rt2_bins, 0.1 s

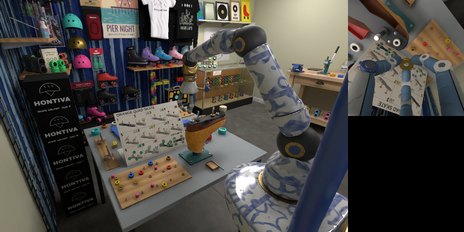R 564 43 1074, 0 1 -100, -19 98 1, 21, tips 0 -17 146, 17 10 146, -16 10 147. Base. Camera -149 567 1424, 78 -48 -40, -52 -85 0

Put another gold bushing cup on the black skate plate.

0 128 113 134 128 128 120 243 128 128 128 128 128 128 128 128 128 128 128 128
